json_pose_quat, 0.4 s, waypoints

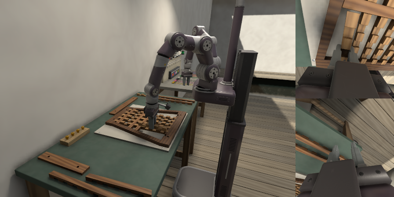R 280 -419 132, 1 0 -100, -70 -71 0, 34. L 306 396 76, 1 -12 -99, 0 -99 12, 21. Base. Camera -22 1270 566, 36 -87 -33, -92 -39 1
{"right": {"position": [0.280, -0.419, 0.132], "rotation": [0.001, -0.925, 0.380, -0.003], "gripper": 0.034}, "left": {"position": [0.306, 0.396, 0.076], "rotation": [0.059, 0.998, -0.002, 0.003], "gripper": 0.021}, "base": [0.000, 0.000, 0.000]}

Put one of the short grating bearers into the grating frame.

{"right": {"position": [0.286, -0.416, 0.132], "rotation": [-0.002, -0.925, 0.380, -0.001]}, "left": {"position": [0.312, 0.400, 0.073], "rotation": [0.061, 0.998, -0.002, 0.000], "gripper": 0.000}, "base": [-0.002, -0.001, 0.000]}
